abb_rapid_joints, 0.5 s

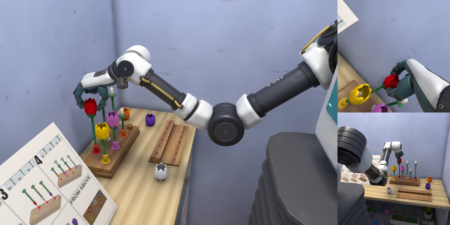R joints 41 -2 83 1 -70 -15, 674 -215 220, 30 -10 -95, 94 22 27, 36, tips 15 21 124, 24 71 125, 6 72 125, -10 41 62, -21 40 56. Torso joints 418. Base. Camera 292 452 597, 16 -86 -48, -98 -20 3
MoveAbsJ [40.9,-1.8,83.3,1.0,-70.1,-14.7], vmax, fine, tool0;
g_MoveTo 36.0;
Set_thumb [14.8,20.5,124.2];
Set_index [23.8,71.2,125.1];
Set_middle [6.3,71.7,125.2];
Set_ring [-9.9,41.1,61.6];
Set_little [-21.0,40.2,56.0];
Set_torso [417.9];
Set_base [0.0,0.0,0.0];

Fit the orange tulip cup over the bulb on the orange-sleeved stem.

MoveAbsJ [40.8,-1.8,83.4,1.0,-70.1,-14.6], vmax, fine, tool0;
g_MoveTo 70.8;
Set_thumb [14.7,3.7,124.3];
Set_index [23.8,89.3,125.2];
Set_middle [6.3,89.3,125.2];
Set_ring [-9.9,41.1,63.6];
Set_little [-21.1,39.2,58.1];
